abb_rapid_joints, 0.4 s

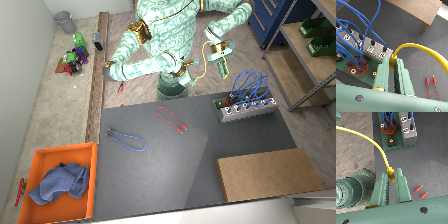R joints 104 56 -77 104 -98 92 -43, 485 -193 358, 22 50 -84, 92 -40 0, 11. L joints 106 10 -84 95 -152 103 43, 546 -38 344, 67 -12 -73, -17 -99 0, 10. Torso joints 393. Base. Camera 841 -555 1028, -40 22 -89, 60 80 -7
T_ROB_R: MoveAbsJ [104.3,56.3,-76.9,103.8,-97.7,92.0,-43.2], vmax, fine, tool0;
T_ROB_R: g_MoveTo 10.9;
T_ROB_L: MoveAbsJ [106.0,10.4,-84.5,94.6,-151.6,102.6,43.0], vmax, fine, tool0;
T_ROB_L: g_MoveTo 10.4;
Set_torso [393.0];
Set_base [0.0,0.0,0.0];

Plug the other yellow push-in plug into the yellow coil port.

T_ROB_R: MoveAbsJ [103.4,62.7,-75.9,107.0,-95.3,92.6,-47.0], vmax, fine, tool0;
T_ROB_R: g_MoveTo 0.4;
T_ROB_L: MoveAbsJ [114.5,6.2,-89.8,89.3,-143.7,111.9,51.6], vmax, fine, tool0;
T_ROB_L: g_MoveTo 0.4;
Set_torso [391.3];
Set_base [0.0,0.1,0.0];
